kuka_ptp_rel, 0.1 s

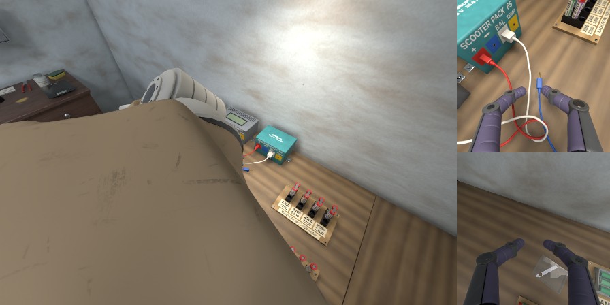R joints 27 46 -61 118 54 -96 131, 425 -377 1018, 52 -37 -77, -58 -82 0, 31, tips 0 -24 146, 0 24 146. L joints -46 44 32 86 -47 6 115, 215 535 882, 57 -22 -79, -37 -93 0, 25, tips 0 21 146, 0 -20 147. Torso joints 658. Base. Head 75 50. Camera 33 76 1523, 17 62 -77, 97 -26 0

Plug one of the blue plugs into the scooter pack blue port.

R: PTP_REL {A1 0.03, A2 0.06, A3 -0.04, A4 0.07, A5 -0.02, A6 -0.03, A7 0.07}
R: GRIP(31.4)
L: PTP_REL {A1 0.10, A2 0.07, A3 -0.32, A4 0.55, A5 -0.14, A6 -0.36, A7 -0.21}
L: GRIP(25.1)
